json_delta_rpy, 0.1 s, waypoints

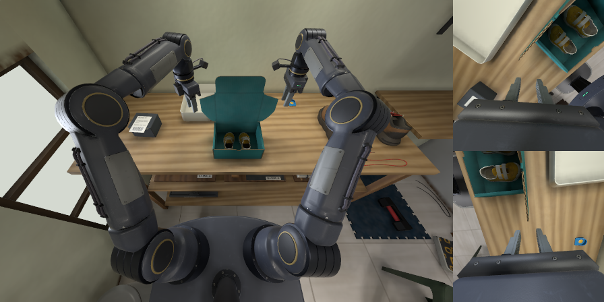R 611 -268 211, 0 4 -100, 100 -1 0, 32. L 572 138 214, 1 -2 -100, -81 -59 1, 32. Base. Camera 46 -1 629, 58 -1 -82, -1 -100 0

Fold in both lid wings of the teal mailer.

{"right": {"position": {"x": 0.1, "y": 0.0, "z": -0.1}, "rotation": {"roll": -0.1, "pitch": -0.2, "yaw": -0.3}}, "left": {"position": {"x": 21.1, "y": 4.2, "z": -0.9}, "rotation": {"roll": 0.0, "pitch": -0.4, "yaw": -17.1}}, "base": {"forward": 0.2, "left": 0.3, "turn_left": 0.0}}
